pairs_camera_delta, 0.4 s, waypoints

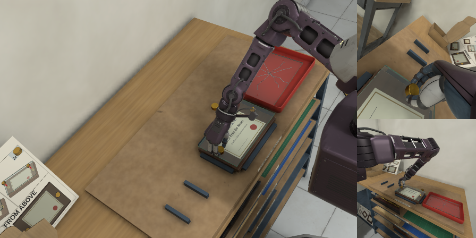R 135 98 1217, 15 62 77, -68 63 -38, 20, tips 13 22 104, 20 56 105, 5 55 106, -8 36 48, -19 35 43. Base. Camera 1089, -15 -62 -77

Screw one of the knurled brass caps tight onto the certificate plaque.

position x=+0 y=+1 z=+0 rotation rx=-1.3 ry=-4.9 rz=-6.2 grip=+1 thumb thumb_x=+0 thumb_y=-2 thumb_z=+0 index index_x=+0 index_y=+2 index_z=+0 middle middle_x=+0 middle_y=+2 middle_z=+0 ring ring_x=+0 ring_y=+0 ring_z=-1 little little_x=+0 little_y=+0 little_z=-1 | base forward=+0 left=+0 turn_left=+0.0
